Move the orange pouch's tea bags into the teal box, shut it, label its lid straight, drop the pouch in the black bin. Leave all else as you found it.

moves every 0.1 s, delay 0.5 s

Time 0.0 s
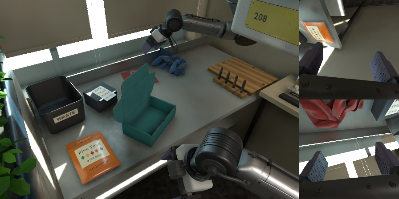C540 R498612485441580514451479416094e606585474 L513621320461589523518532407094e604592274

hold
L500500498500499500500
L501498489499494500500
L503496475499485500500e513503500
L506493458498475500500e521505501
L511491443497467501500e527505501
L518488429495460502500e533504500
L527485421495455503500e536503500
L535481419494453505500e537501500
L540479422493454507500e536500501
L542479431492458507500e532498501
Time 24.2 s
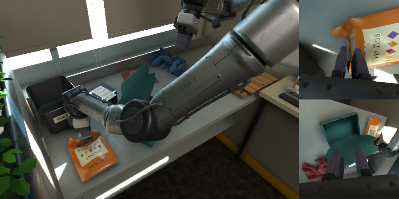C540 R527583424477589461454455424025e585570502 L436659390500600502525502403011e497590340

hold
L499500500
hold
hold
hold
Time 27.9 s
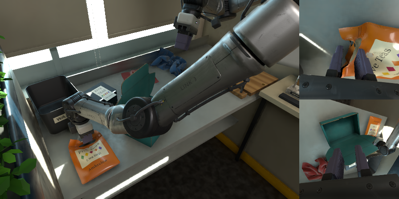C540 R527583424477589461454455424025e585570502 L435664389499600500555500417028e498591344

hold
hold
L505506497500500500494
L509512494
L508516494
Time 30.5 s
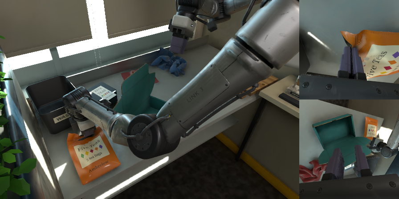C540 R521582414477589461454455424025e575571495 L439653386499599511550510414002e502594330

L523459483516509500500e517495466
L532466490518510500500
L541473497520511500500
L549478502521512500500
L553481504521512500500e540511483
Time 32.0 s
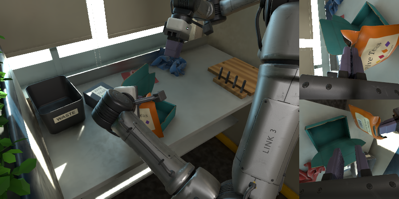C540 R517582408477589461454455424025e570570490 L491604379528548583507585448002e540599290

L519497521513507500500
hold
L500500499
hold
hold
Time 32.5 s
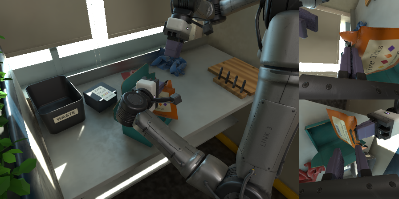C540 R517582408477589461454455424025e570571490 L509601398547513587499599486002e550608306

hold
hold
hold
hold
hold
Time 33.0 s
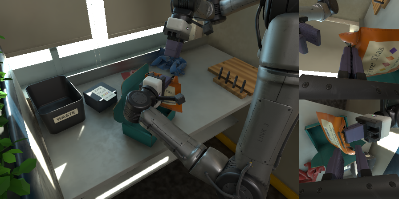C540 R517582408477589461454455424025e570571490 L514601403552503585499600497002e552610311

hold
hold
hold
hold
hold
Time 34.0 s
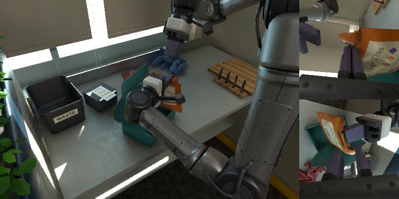C540 R517582408477589461454455424025e570571490 L514601403552503585499600497002e552610311

R499518503486500509500
R498518503485500509500
R498517502486500509500
R498515500489500507500
R496513498492500505500e518514494
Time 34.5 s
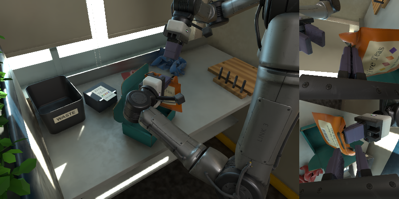C540 R517585409472584454456446428025e575575492 L514601403552503585499600497002e552610311

R495512496495500503500
R495511493
R495510491
R495508491
R497505494
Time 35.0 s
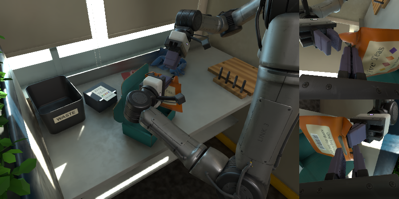C540 R516594410461566435466425444018e592585493 L514601403552503585499600497002e552610311

hold
hold
hold
R499500500
R499501499500500500482
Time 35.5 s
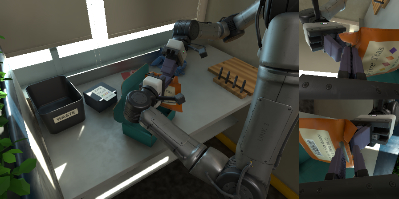C540 R514600407460562433468421447018e593589489 L514601403552503585499600497002e552610311

hold
hold
hold
hold
hold
hold
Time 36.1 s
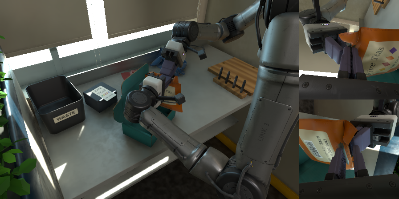C540 R513600406460562433468421447018e593589488 L514601403552503585499600497002e552610311

hold
hold
hold
hold
hold
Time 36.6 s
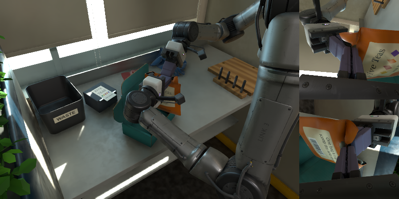C540 R513600406460562433468422447001e593589488 L514601403552503585499600497002e552610311

hold
R500500501 L500500500499500502500
R502500503501500500500 L499500499496500503500
R503500504 L498500497494500504500
R503501506502501499500 L497501495493500504500
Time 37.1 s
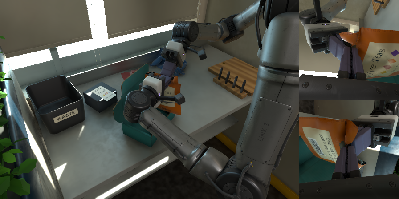C540 R513600406460562433468422447001e593589489 L514601403552503585499600497002e552610311

R504501507 L495501494492500505500
R504500509500500500500 L494500493491499506500
R504500508498500501500 L496499494491500506500
R504501507497500501500 L496500494491500506500
R503500506497500502500 L496500494491500506500
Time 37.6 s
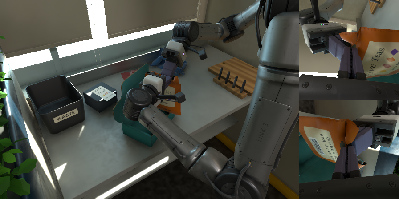C540 R514600406460562433468422446001e593589489 L514600403552509585495600492002e550609310

R502499505497500502500 L496500494490500506500
R503500506496500502500 L497500495490500506500
R503500506496500502500 L496500495490500506500
R503500506496500503500 L496500495491500506500
R500500500500500500500 L500500500500500500500
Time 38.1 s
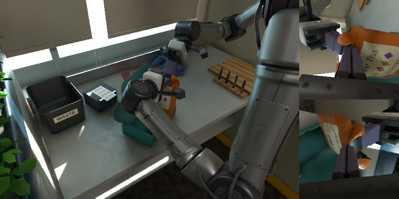C540 R515601409459561432469421448001e597589491 L512601400550527582486596477002e545607305

L500500500
hold
hold
hold
hold
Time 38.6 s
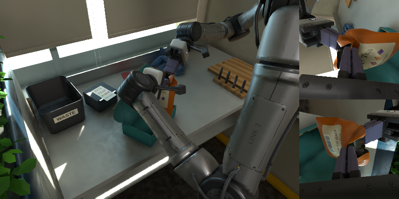C540 R517600412457554428472416453001e601589493 L511601399548541578479591465002e540605303

hold
hold
hold
hold
hold
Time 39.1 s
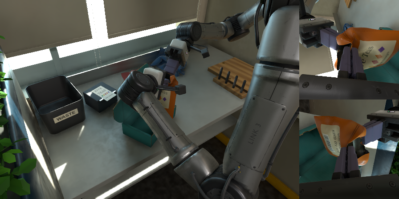C540 R516601411457556429471417452001e600589493 L511601399548540578479592465002e540605303

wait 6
R500501500499500499500 L500500500499500499500
R499504500491501493500 L499503500494500492500
R499507501483502487500 L498506500489500485500
R499509501479502485500 L498507500486500481500
R499509501478503484500 L498506500486500480500
R499508501479504483500 L498506500488499478500
R499507501480504483500 L497506500491497475500
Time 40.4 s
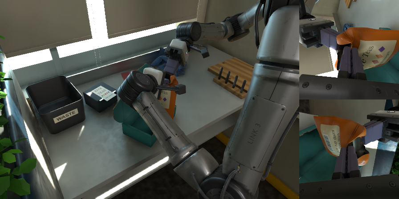C540 R516601411458555428470417453001e600589493 L511601399548540578481591464002e540605303

R499508501480504483500 L498507501492496474500e504505509
R499509501481505482500 L498507501492495475500
R498510502481506481500 L497507502492495475500
R498510502482506481500 L496509502491494475500
R497512502482506481500 L495510503491493476500
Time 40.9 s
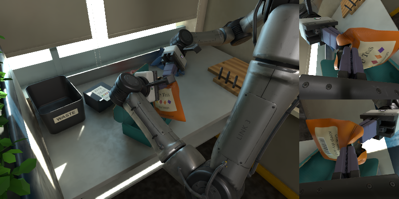C540 R516605411467536413443418487001e603593489 L510604399562536569514582445002e534604306

R496512503483507481500 L494511504491493476500
R495513503483508480500 L493512504490492476500
R493513504484508480500 L492512504489492477500
R493513505485508479500e503504492 L491512505488492477500
R493513505485508479500e503503494 L491512505488492477500
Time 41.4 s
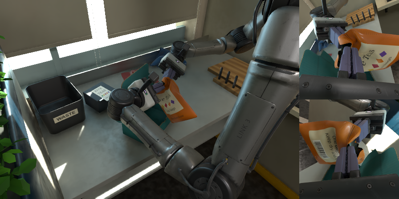C540 R515610412467516407420443518001e607599482 L509608400568516572553557438002e536606309

R493512506486508479500 L491512506487492478500
R493511505487508478500 L491511505486491479500
R493510504488509478500 L491510505485491479500
R494509504488509477500 L492510505485492479500
R495509504488508477500e501497506 L493510504485492480500
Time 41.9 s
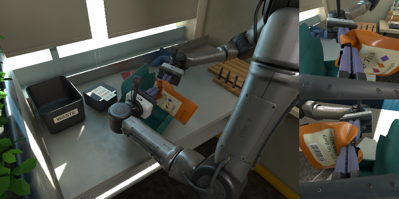C540 R512617414457502410410485542001e610603475 L505614402561502580578516440002e538608312

R495509504489508477500 L493509504484492480500
R495509503489507476500 L494509503483493480500
R496508502489505476500 L494509503484495480500
R497507502488503476500 L495509502484496479500
R497508503488502476500e490490515 L495509503484497478500
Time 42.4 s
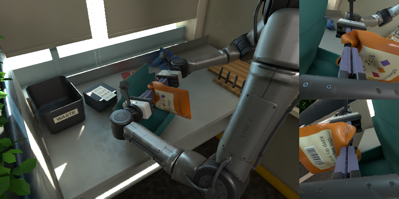C540 R508622416444502417421531553001e611604473 L500620405548502587584470454002e540608312

R498507503487502477500e488489515 L496509502484498478500
R498507502487501477500e488490512 L497509502485499478500
R499506501487500477500e488491509 L498508501486500477500
R499505500486500477500e488491508 L498508500486500477500
R500504500486500477500 L499506500486500477500
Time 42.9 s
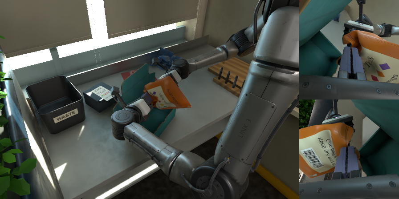C540 R506627417440511421449571549001e609601479 L497625407542511590568430477002e538607310

R501503500486500477500 L500505500485500477500
R502502499486500477500 L502504499485500477500
R502502499486500479500 L502503498487500479500
R501501499491500486500 L501502498492500486500
hold
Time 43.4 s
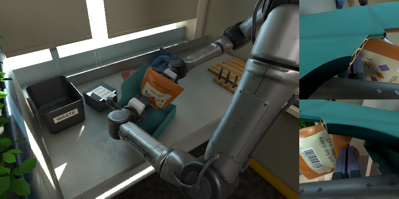C540 R505630418444516419485595529001e603596485 L496629407547517587533406500002e532605311

hold
hold
R501497500499500499500 L500500500499500499500
R504483500496500494500 L502504498496500493500
R506471500493500489500e503489516 L503508496493500489500
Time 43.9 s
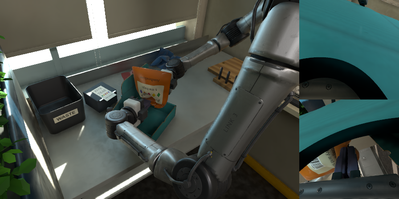C540 R506631417450517415518598509001e599593487 L497631407553517583500402520002e527604311

R504477501495499491500e502492511 L502507496494500491500
R502492500 L500502497
R500507501499500500500 L499492497
R500518501 L499482498
R501525501 L500475499
R500524499 L500476499
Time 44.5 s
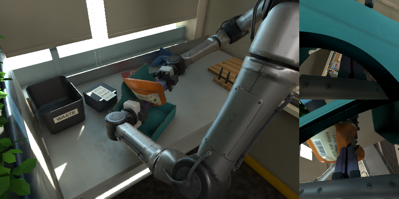C540 R507625417451517414526596504001e599590491 L498633406554517583492404525002e527604311

R500515499 L500485500
R500507500 L500494500
hold
hold
hold
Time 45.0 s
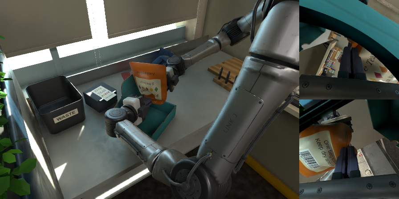C540 R507629418452516414529596502001e600593487 L498627406554518582489405528002e526602308

hold
hold
hold
hold
R502487501499500498500 L500510499500500498500
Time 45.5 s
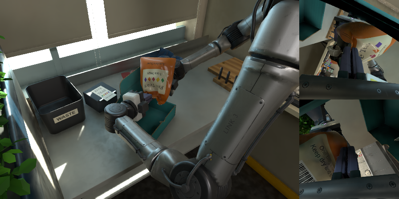C540 R507633417452516414529596501001e600595485 L498623406555517582489405528002e526602307

R503474500498500496500e498485520 L502520499499500496500
R503467500498500495500 L503526499497500496500
R502469499498500496500 L503525499497500496500
R501481498 L501516498
R501494499 L500505498
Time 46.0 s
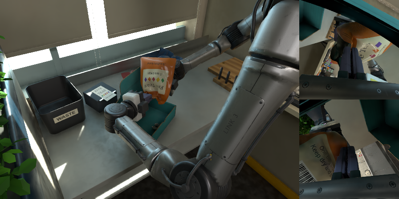C540 R507633417452516414529596501001e600595485 L498623406555517582489405528002e526602307

R501510501 L498490498
R500524501 L499476498
R500532500 L500468499
R500531499 L500469499
R500520500 L500481500
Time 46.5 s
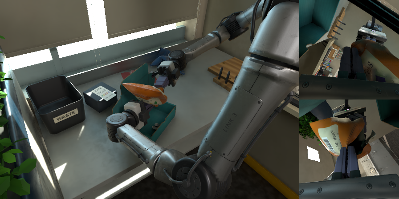C540 R508620416453517413535593499001e599588493 L499633405556515581483406529002e527604311

R500506501 L500495500
R501492504 L499509499
R502481505e500488517 L498519498
R503474504e500485520 L498526497
R502474503e500486517 L498525497
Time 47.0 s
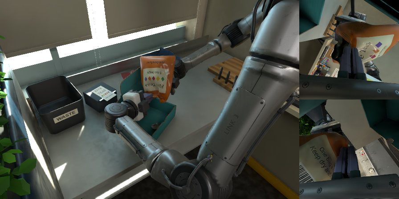C540 R509632416453516413534594498001e600594486 L499621405556517581483406531002e526601306

R501484502 L499516498
R501494500
hold
hold
R500500502
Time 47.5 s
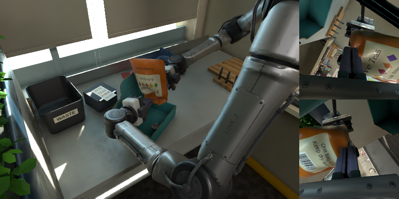C540 R509625418453517414535594499001e600591491 L498629404556516581483406530002e526602308

hold
hold
hold
R501500502500500500522
R501500503
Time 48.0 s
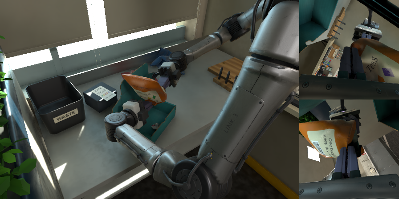C540 R509622418453516413535594499001e600589493 L498631404556516581483406530002e527603309

R502499505
R504499508 L499499497499501502500
R510497516 L503491490500508510500
R516494525501499501505 L506483482500514519500
R518493528506494504500 L507479478501518523500
R516494525511489508500 L507479477501519524500
R514495520516485511500e497477521 L500482478501519524500
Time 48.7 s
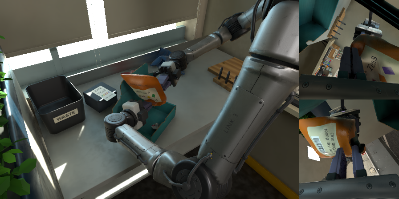C540 R510622419453516413535594499019e601588493 L498631404556516581483406530002e527603309

R512497516518483512500e492475520 L493486478501518524500
R511497516519483512500 L484491480501518523500
R511497516519483512500 L476496480501518524500
R512498516519483512500 L468500482500518524500
R511498516519482513500 L463503482500518524500
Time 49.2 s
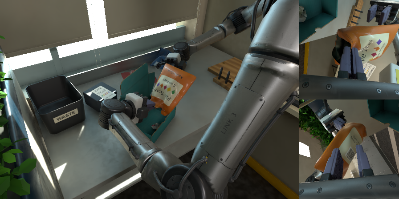C540 R518619431461523411527595512028e607583501 L501622394566538565526408529002e520596300

R510498517520482512500 L461504482501518524500
R508497516520483512500 L461504482501518524500
R505498515519483512500e491477510 L461503483500518524500
R500499514519483512500 L461503483500518524500
R492499512519483513500 L460503483501518524500
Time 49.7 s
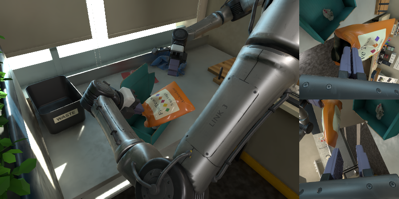C540 R524618440480547414496587548028e604571510 L489619383561566544569429512002e509587296

R486499509519482513500 L460505485501518524500
R480500507519482512500 L462509492500517524500
R474501506519483512500 L465516501500516522500
R470501506519483512500 L469525514501514520500
R469501505520483513500e468486490 L472533524501513518500
